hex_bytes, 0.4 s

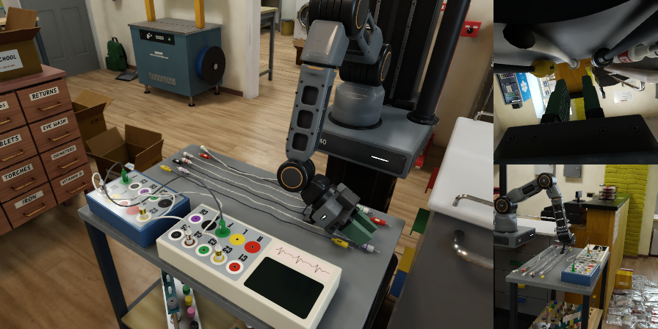R 248 487 513, 74 47 -49, 56 0 83, 21. Base. Camera 1372, 0 53 85, 100 -1 0

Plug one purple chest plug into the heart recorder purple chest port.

89F81685581F7FF82DC64800800800
